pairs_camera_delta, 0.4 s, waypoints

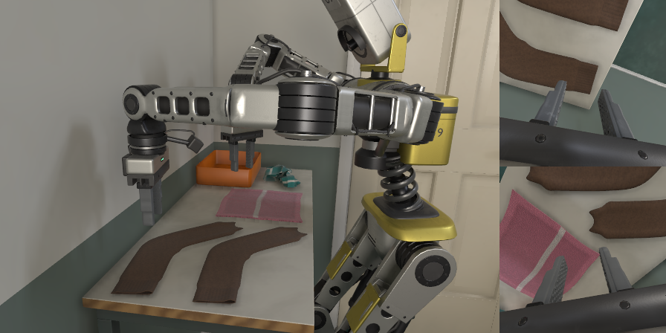R -21 -4 992, -1 96 26, -73 17 -66, 43. L -185 89 698, -1 96 27, -2 27 -96, 43. Base. Camera 1227, 2 -96 -26

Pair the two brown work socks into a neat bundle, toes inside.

R: position x=-18 y=+42 z=-18 rotation rx=-0.4 ry=+10.4 rz=+3.1 grip=-5 | L: position x=-35 y=+27 z=-23 rotation rx=-0.4 ry=+0.3 rz=+0.7 grip=-5 | base forward=+0 left=+0 turn_left=+0.0
